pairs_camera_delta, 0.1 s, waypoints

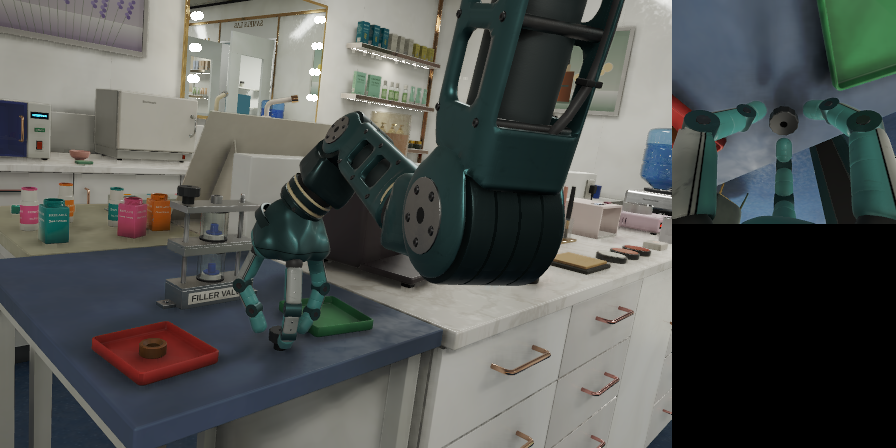R -67 128 673, -11 98 17, 95 15 -26, 44, tips 0 -30 152, 27 16 152, -27 15 152. Camera 1160, 11 -98 -18

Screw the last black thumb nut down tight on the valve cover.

position x=-1 y=+4 z=+1 rotation rx=+0.1 ry=+0.0 rz=+0.1 grip=-20 thumb thumb_x=+0 thumb_y=+12 thumb_z=+0 index index_x=-9 index_y=-5 index_z=+0 middle middle_x=+9 middle_y=-5 middle_z=+0
